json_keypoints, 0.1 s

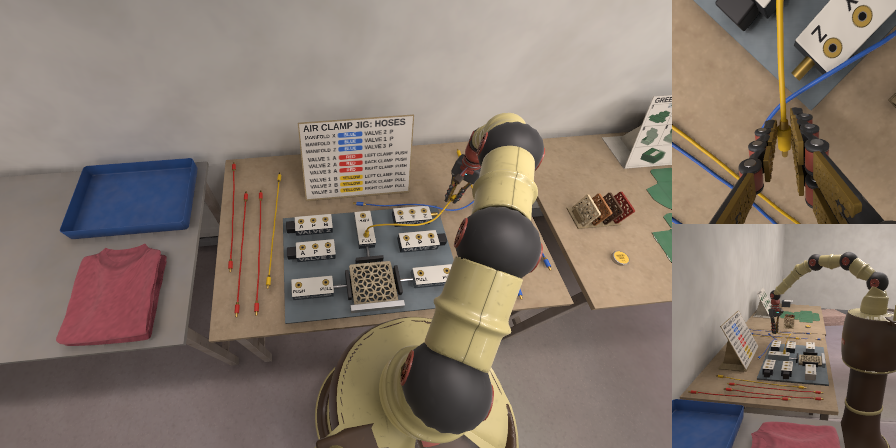R 597 -457 102, -4 6 -100, 82 57 0, 15. Base. Camera 44 166 1102, 49 -14 -86, -29 -96 0
{"arm": {"points": [602.1, -463.8, 221.4, 582.6, -466.5, 101.8, 611.1, -446.8, 101.7]}, "base": [0.0, 0.0, 0.000]}

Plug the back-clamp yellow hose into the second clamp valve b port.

{"arm": {"points": [603.7, -464.7, 219.4, 589.8, -462.9, 99.8, 606.3, -451.5, 99.7]}, "base": [-0.1, 0.1, 0.000]}
